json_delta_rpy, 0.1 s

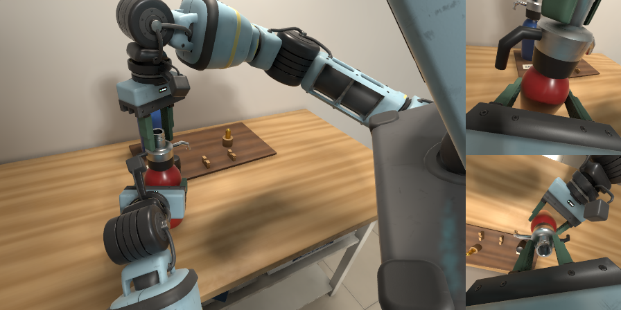R 580 -62 227, 0 1 -100, 19 98 1, 37. L 581 -61 111, 41 -84 -36, -90 -44 0, 78. Base. Camera 297 292 504, 28 -77 -58, -92 -38 6

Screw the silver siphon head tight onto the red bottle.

{"right": {"position": {"x": 0.0, "y": -0.2, "z": -0.3}, "rotation": {"roll": 0.2, "pitch": -0.2, "yaw": 12.9}}, "left": {"grip": 0.62}}
